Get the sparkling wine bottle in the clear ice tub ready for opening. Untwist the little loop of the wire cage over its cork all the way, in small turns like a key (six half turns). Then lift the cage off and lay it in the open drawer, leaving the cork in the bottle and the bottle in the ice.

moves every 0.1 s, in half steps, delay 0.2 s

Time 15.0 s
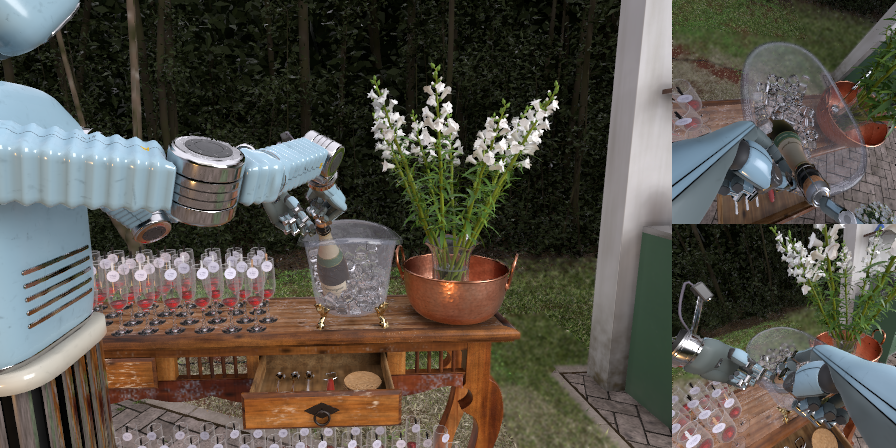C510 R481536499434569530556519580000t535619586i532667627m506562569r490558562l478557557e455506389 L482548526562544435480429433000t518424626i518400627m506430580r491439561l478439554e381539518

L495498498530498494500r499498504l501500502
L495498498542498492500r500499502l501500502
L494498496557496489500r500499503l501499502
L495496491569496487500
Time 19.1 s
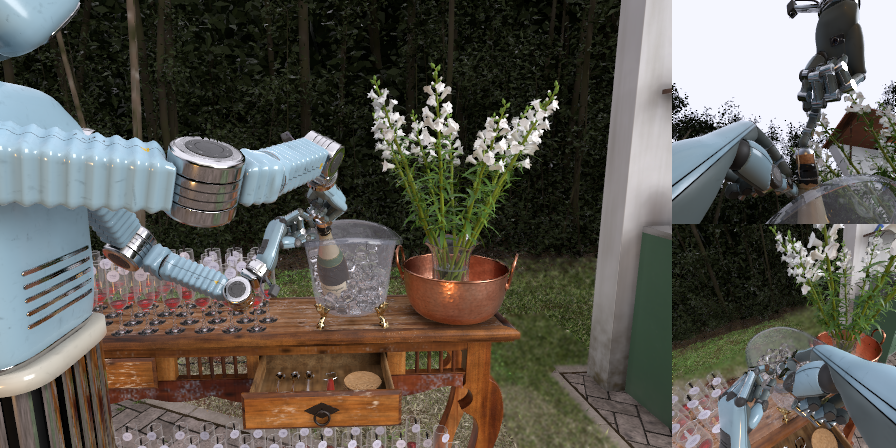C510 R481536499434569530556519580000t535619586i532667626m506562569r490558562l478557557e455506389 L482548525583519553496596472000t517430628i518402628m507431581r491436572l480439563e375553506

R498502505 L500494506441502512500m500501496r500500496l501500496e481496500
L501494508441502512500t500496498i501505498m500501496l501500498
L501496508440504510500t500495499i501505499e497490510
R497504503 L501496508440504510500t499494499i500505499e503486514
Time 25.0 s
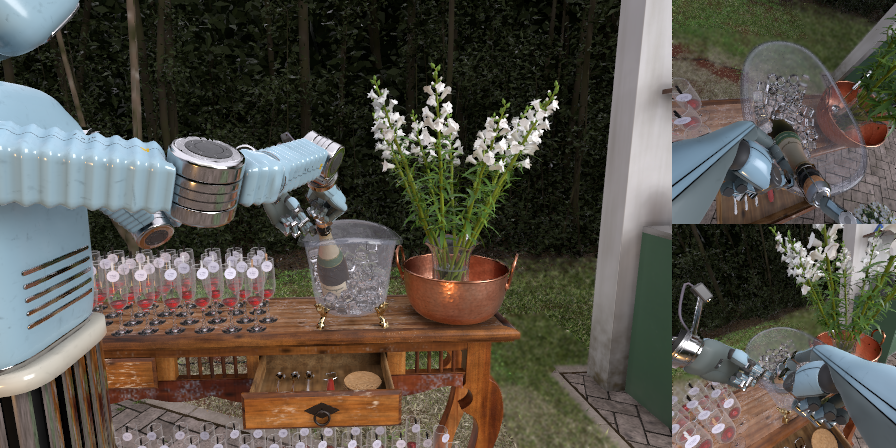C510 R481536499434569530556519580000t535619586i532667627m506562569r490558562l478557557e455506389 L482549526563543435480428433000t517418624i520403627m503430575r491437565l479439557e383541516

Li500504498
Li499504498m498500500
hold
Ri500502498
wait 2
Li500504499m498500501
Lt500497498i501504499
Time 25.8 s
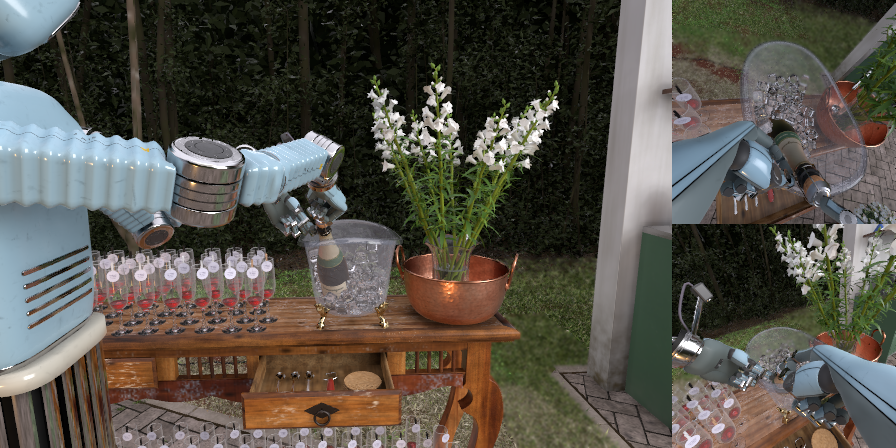C510 R481536499434569530556519580000t535619586i532667626m506562569r490558562l478557557e455506389 L482549526563543435480428433000t518418624i520403626m502430575r491437565l479439557e383541516

Ri500502499 Lm497500500
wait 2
R498504505 L499500503502500499500
Ri500502500 L498498501508500499500t499497499
L496498501516500497500
R497504503 L496498499530498494500i501504499m497500500l500500499
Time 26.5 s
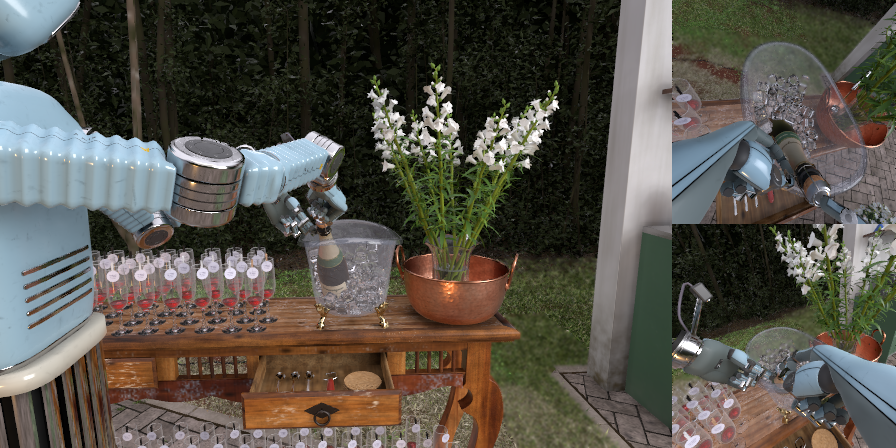C510 R482536499434569530556519580000t535619586i532667627m506562569r490558562l478557557e455506389 L482549526563544436480429432000t518418623i521403626m501430575r490437565l479439557e383541516

Ri500503498 L495496498544498491500t500497499
Ri500502498 L492496496557496489500
R497502503 L492496494569496487500e457510491
Ri499504497 L491496492575496485500i499504499e459512486
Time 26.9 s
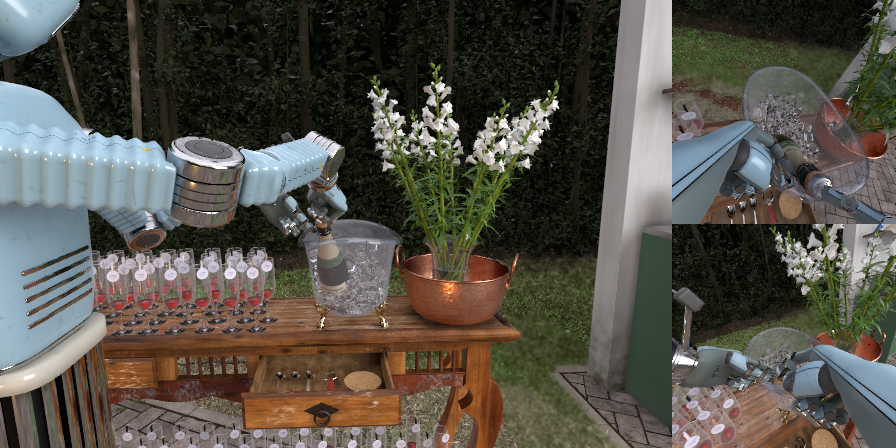C510 R482536499434569530556519580000t535619586i532666628m506562569r490558562l478557557e455506389 L482549526566557450478451416000t517418624i522403627m501430575r489436565l478439556e379542515

R497504503 L493498492575496485500e465520478
L494500489575496485500e471528472
L496502489577496484500e474532469
L499504490577496484500e478534467
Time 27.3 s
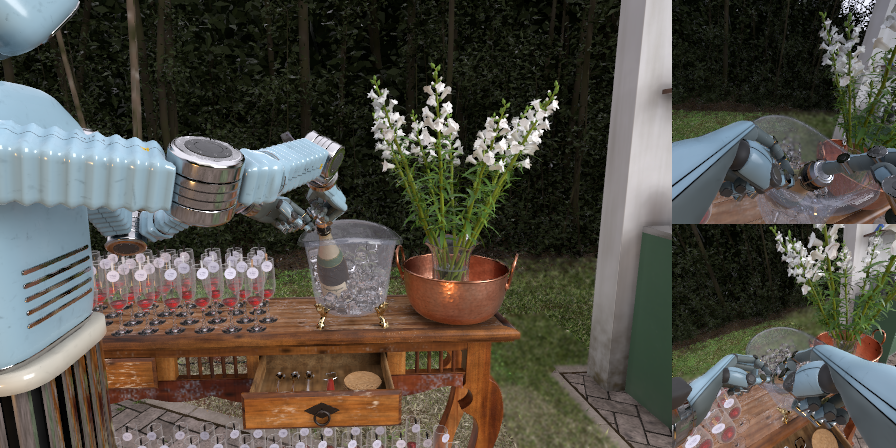C510 R481536499434569530556519580000t535619586i532667627m506562569r490558562l478557557e455506389 L480548527573567489479506402000t517417623i521404627m501430575r489436565l478439556e371545512

R498504505 L501506489575498485500t500499500e487530468
L501510491576498487500t500503501i500495500m497500501r501501501l501500501e495524474
L504512492576496487500t499506502i502492501m497500503r501501504l501500502e507516483
R497504503 L504514492577496484500t499508502i503492501e523510492
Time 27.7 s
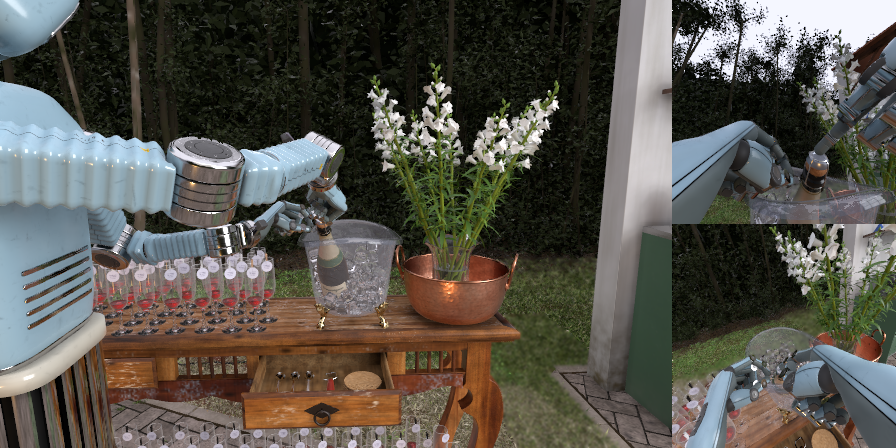C510 R481536499434569530556519580000t535619586i531667627m506562569r490558562l478557557e455506389 L480548526579554527485561422000t517417623i521404626m501430575r489436565l478439556e366552505

R497504503i501503498 L506514494575498485500t499507502m497500503r501501504l501500502e534504501
L507512496568498488500t499505501i500499500m498500502r501501501e541502507
L506508500556498490500i498499500m499500501r501501501l501500502
L506506500542498492500i497500500m500500501r500501501
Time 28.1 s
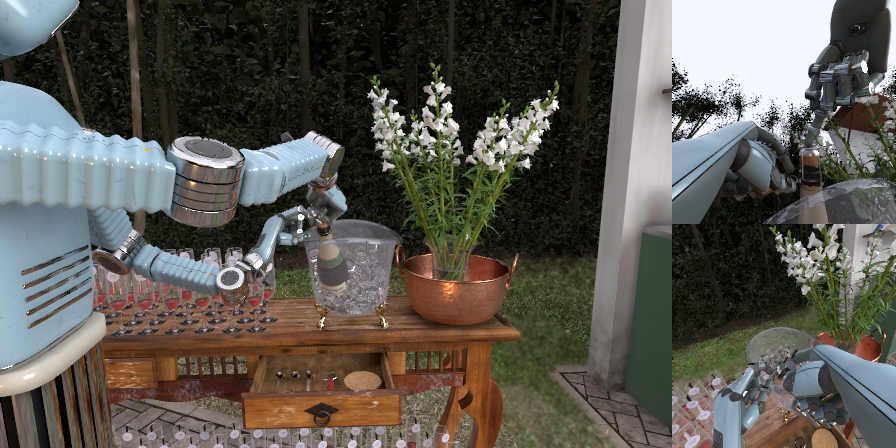C510 R481536499434569530556519580000t535619586i532667627m506562569r490558562l478557557e455506389 L481548525582523552495594467000t516425626i524396627m499431580r489435569l478439559e370554503

R497502503 L504504501530498494500
Ri500503499 L503504501516500497500i498500500l501500501
Lr499501501
R497504503 Lm500500501
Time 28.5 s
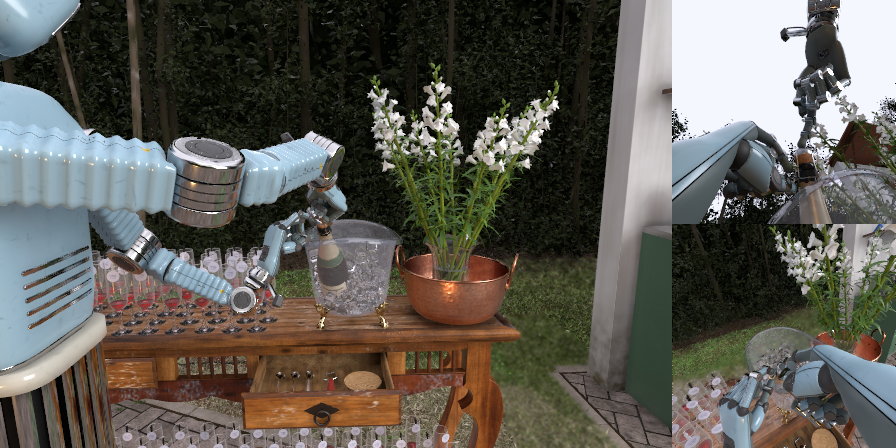C510 R481536499434569530556519580000t535619586i532667627m506562569r490558562l478557557e455506389 L482549524582502557501600496000t516426626i521395627m500431581r489436570l478439561e378554504

Lm501500500r499501501l502500501
Ri500503498 Lt500500501
Ri500503497 L499498503492500503500
Ri500504497 L497498503482500504500
Ri500503498 L497496503472500505500i499501500
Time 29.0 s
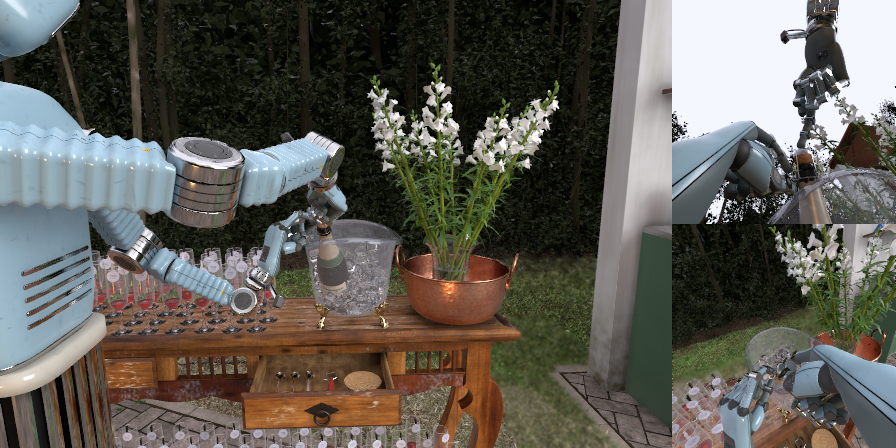C510 R482536499434569530556519580000t535619586i532667627m506562569r490558562l478557557e455506389 L482549525583502556500600496000t516427626i520394627m501432581r488437572l478439562e378554505

L497494503462502507500
L496494506448502509500
L494492508436502511500m500499501
L494492508431504513500r498500500l502500501
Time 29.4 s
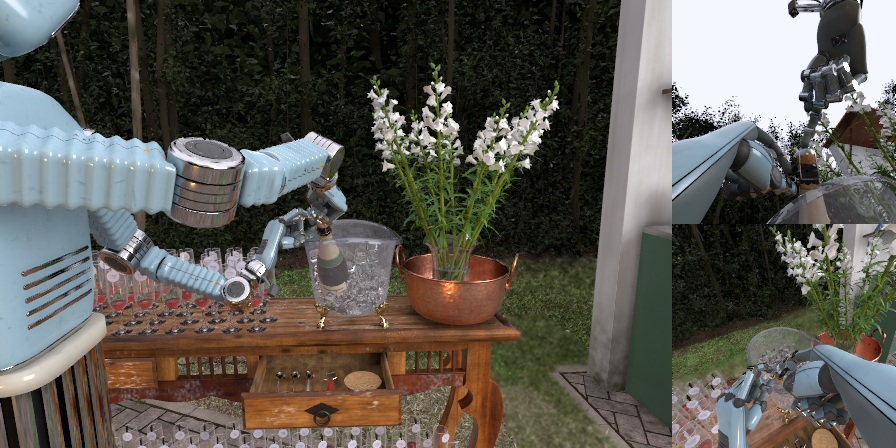C510 R482536499434569530556519580000t535619586i532667627m506562569r490558562l478557557e455506389 L481548525583519553496596472000t516426627i520394628m501432581r488437572l478439562e373554504

Ri500502498 L497492510431504513500e477494500
L499494509432504512500e492490507
L501496510432504512500l502500500e503488514
L503498509431502515500l502500500e514482523
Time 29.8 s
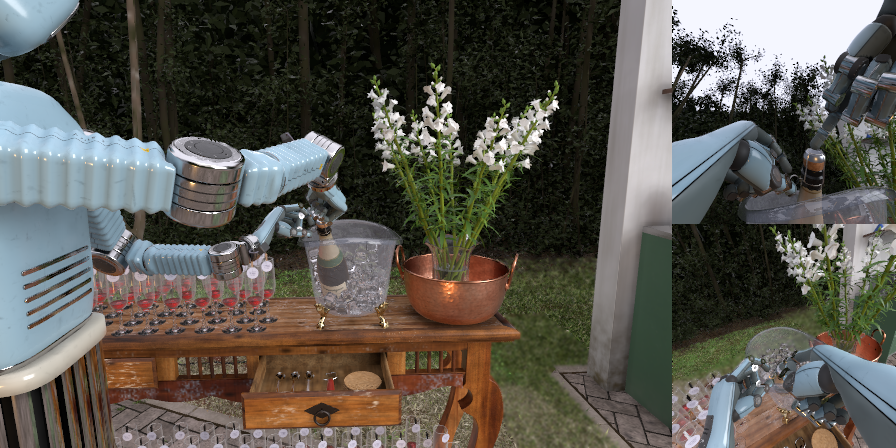C510 R481536499434569530556519580000t535619586i532667627m506562569r490558562l478557557e455506389 L480548526581550532487568428000t516426627i520394628m501432581r487437572l477439563e366554502

R498504505i500501499 L505498509431504515500i499502500r500501499e522478526
Ri500501500 L505500509431502513500l502500500e526476527
Ri500501500 L505502509432502512500e532478525
Ri500501500 L506504506441502514500e532482521
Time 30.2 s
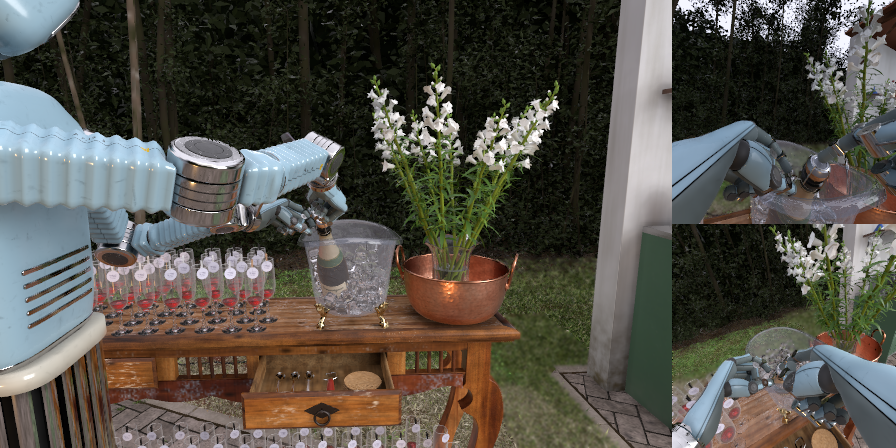C510 R482536499434569530556519580000t535619586i532666626m506562569r490558562l478557557e455506389 L481548526576566499480522405000t516426627i519393628m501432581r487437572l477440563e368551507

Ri500502499 L506502504451502510500e531486517
L506502504463500508500
Ri500503499 L503502503473500507500
L503500501486500503500
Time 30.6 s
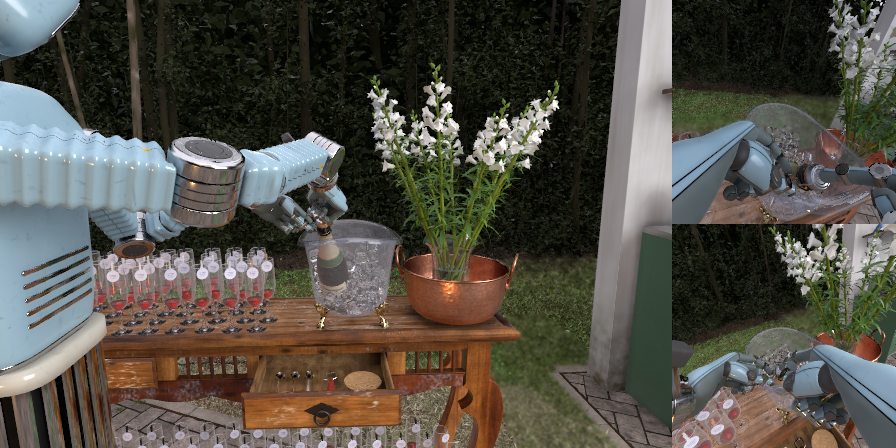C510 R482536499434569530557519580000t535619586i532666627m506562569r490558562l478557557e455506389 L482548526570565471479480404000t516426627i519393628m501432581r487437572l477440562e374547511

hold
R495504504 L501502502500500500500
Ri500503498
Ri500504498 Lt500496500m501499501r501500500
Ri500504497 Lt500494500
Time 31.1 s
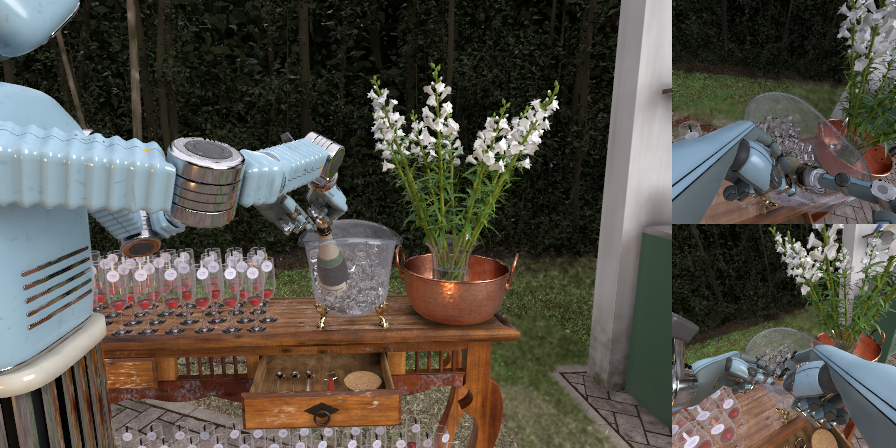C510 R482536499434569530557519580000t535619586i532666628m506562569r490558562l478557557e455506389 L482548526569563465479471407000t516426627i519393628m501432581r487437572l477440562e377546512

Lt500494499
R497504503i500505496 Lt500501499
Ri500503497 Lt500493498
Ri500503498 Lt500494498
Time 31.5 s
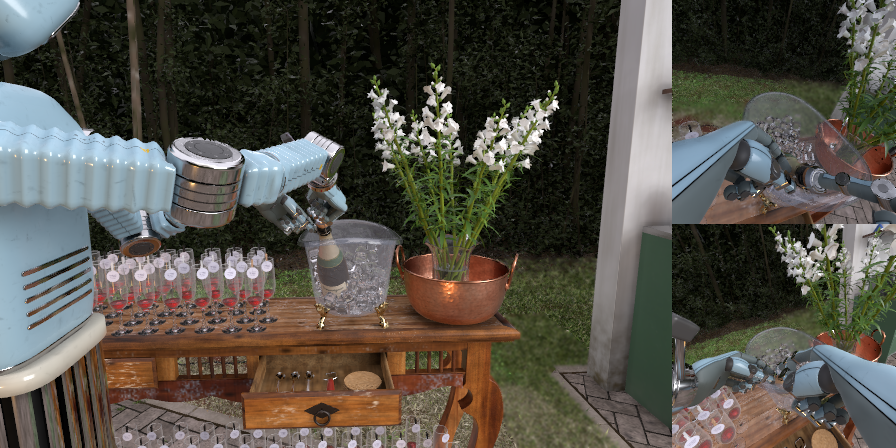C510 R482536499434569530557519580000t535619586i532667627m506562569r490558562l478557557e455506389 L482548526569563465479471407000t516422627i519393628m502432581r488437572l478440562e377546512

Lt500502500i499498500
R497502503 Lt500501500
Lt500499500i499500499m500499500r500500499l502500500
L499500503t500496499i500502499m501500497r500500496l502500498
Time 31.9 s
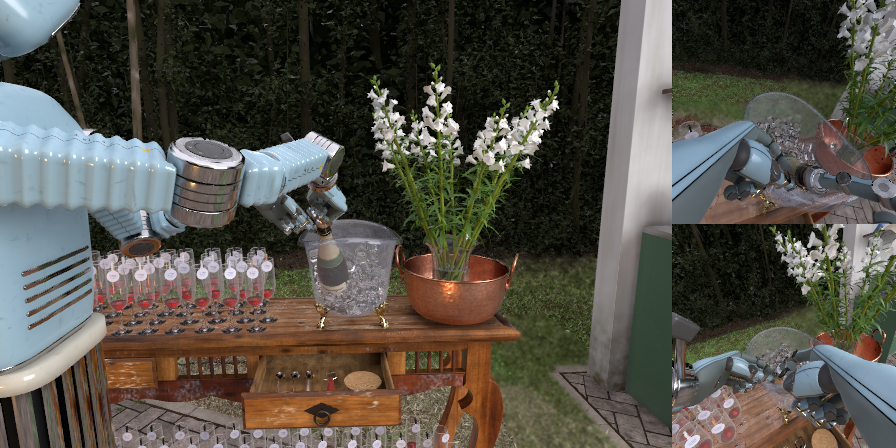C510 R481536499434569530556519580000t535619586i532667627m506562569r490558562l478557557e455506389 L482548526569563465479471407000t516421626i519391628m502432581r488437572l478440562e377546512

R498504505 Lt500503500i500503500m501500501r500500499l502500500
Ri500502499 Lt500495498m500500501
R497502503 Lt500496499i499503500r500500501
Lt499504501
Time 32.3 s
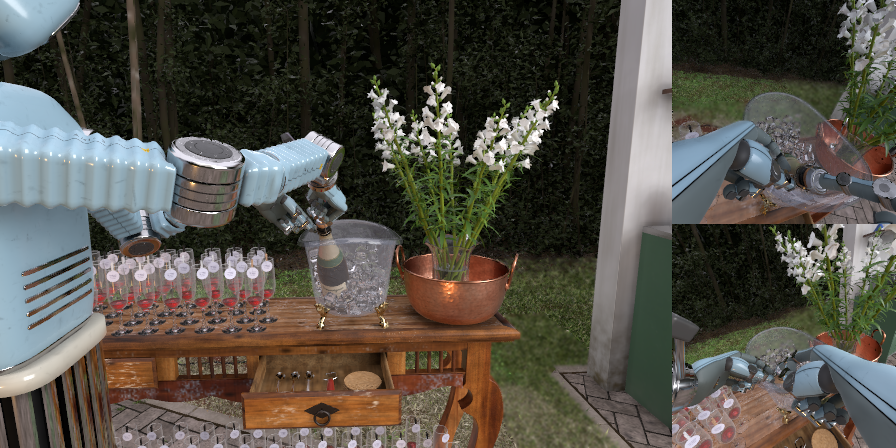C510 R481536499434569530556519580000t535619586i532667627m506562569r490558562l478557557e455506389 L482548526569563465479471407000t517421626i518392627m503432580r489437571l478440561e377546512

R497504503 Lt499506501
L500500500t499496499i499499500
Lt500496499i500501500m500499500r500500499l502500499
Lt500501500i499503500m500499501r499500500l502500501
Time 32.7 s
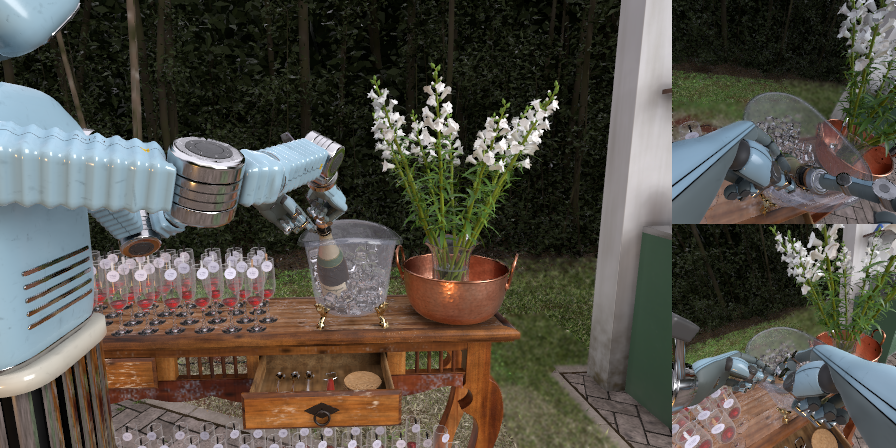C510 R481536499434569530556519580000t535619586i532667627m506562569r490558562l478557557e455506389 L482548526569563465479471407000t516423627i518392627m502432581r489437572l478440562e377546512

Lt500502501
Lt500496499
Lt500503500i500504500
Lt500498499r500500499
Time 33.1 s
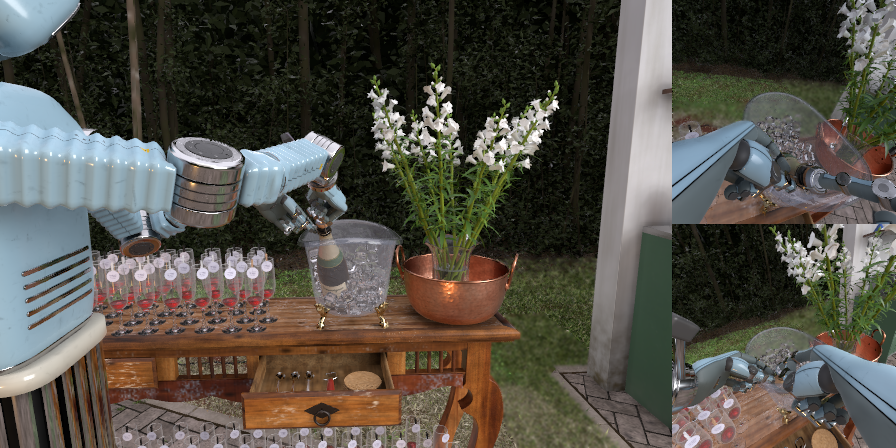C510 R482536499434569530556519580000t535619586i532667627m506562569r490558562l478557557e455506389 L482548526569563465479471407000t516422627i517392628m502432581r488437572l479440563e377546512

Lt500496499
Lt499499500i499499500
Ri501502499 Lt499504500
Lt499496499
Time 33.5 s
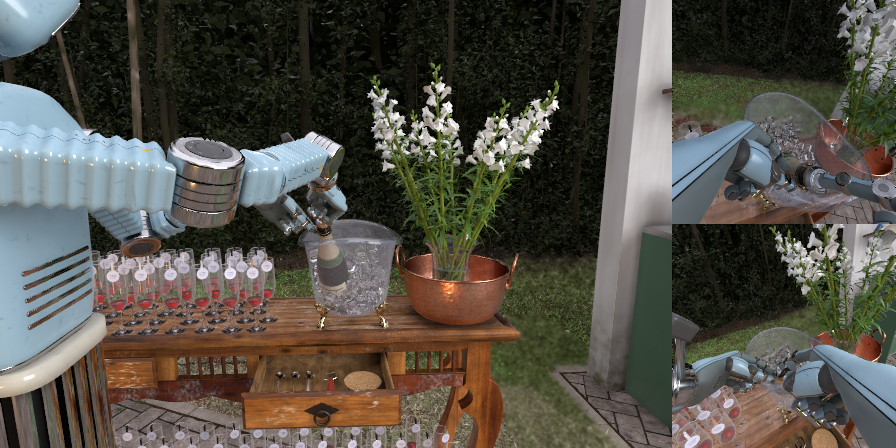C510 R482536499434569530556519580000t535619586i532667627m506562569r490558562l478557557e455506389 L482548526569563465479471407000t517420626i517392628m502432581r489437572l479440563e377546512

Lt500497499i500503499m500499498r500500497l501499498
Lm500500497r500500496l502500497
Ri500502499 Lt500496499i500504500m500499501r499500500l502499500
Li499504500r500500501
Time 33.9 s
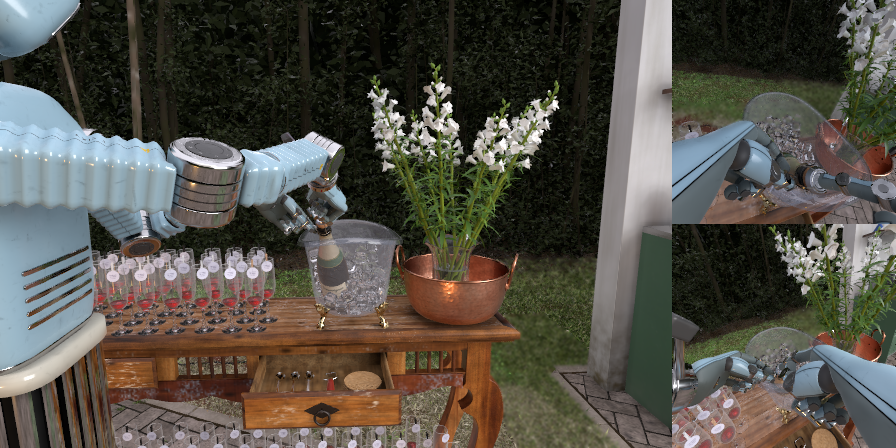C510 R482536499434569530557519580000t535619586i532667627m506562569r490558562l478557557e455506389 L482548526569563465479471407000t516419626i517391627m502431580r489437571l478440562e377546512

Ll501500502
Lt500498499
Li500505500
hold
Lt500502500i500501500
